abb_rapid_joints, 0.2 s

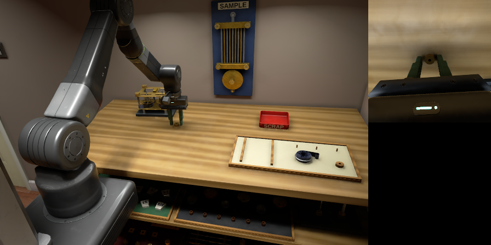R joints 4 59 73 0 47 -8, 632 -104 20, 0 0 -100, -8 100 0, 34. Torso joints 533. Base. Camera -379 -474 592, 84 28 -47, 27 -96 -8
MoveAbsJ [3.8,59.4,73.2,-0.2,47.5,-8.0], vmax, fine, tool0;
g_MoveTo 34.4;
Set_torso [533.3];
Set_base [0.0,0.0,0.0];

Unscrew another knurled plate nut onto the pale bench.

MoveAbsJ [3.6,56.8,73.0,-0.3,50.1,-6.0], vmax, fine, tool0;
Set_base [0.0,0.1,0.0];
